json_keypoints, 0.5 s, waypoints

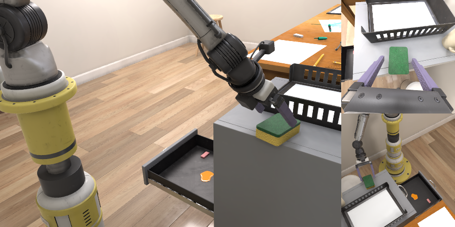R 345 -422 779, 63 -17 -76, -26 -96 0, 80. Camera -274 -661 1123, 65 60 -46, 65 -76 -7
{"arm": {"points": [269.2, -401.3, 869.9, 358.1, -373.6, 779.2, 331.8, -470.1, 779.1]}}

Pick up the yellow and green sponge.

{"arm": {"points": [277.1, -406.7, 862.4, 369.9, -379.1, 775.7, 344.5, -475.8, 775.3]}}
